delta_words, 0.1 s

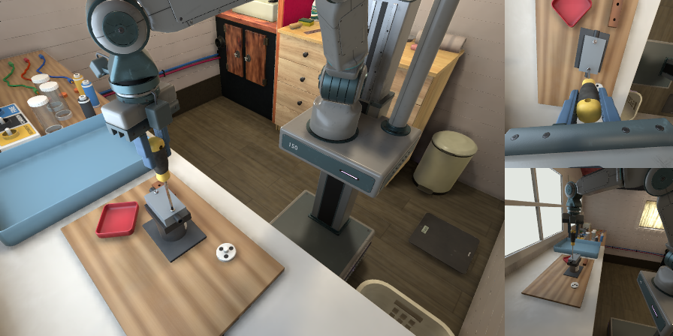R -174 328 397, 0 100 -1, 50 0 86, 29. Camera 616, 0 67 74, 100 0 0

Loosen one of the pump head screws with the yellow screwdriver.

R down 2 away 1 ccw 29 close 9
